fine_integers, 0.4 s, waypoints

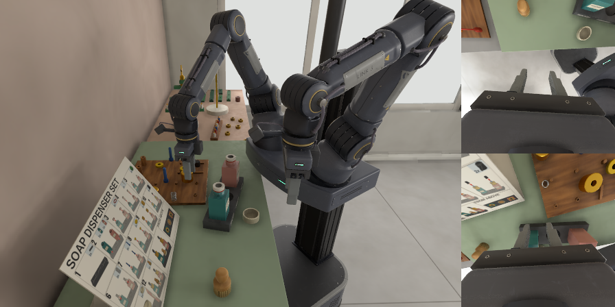R 472 -65 161, 0 0 -100, -67 -74 0, 34. L 382 293 281, 0 0 -100, -63 -78 0, 46. Base. Camera 768 644 672, -47 -73 -50, -84 54 0
47153,-6453,16120,29276,-11335,-20,3362,38243,29328,28102,29591,-10466,11,4575,0,0,0

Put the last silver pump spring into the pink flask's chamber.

50996,-13561,8343,29321,-11178,-36,3362,38233,29303,28107,29604,-10471,-2,4576,1,1,0
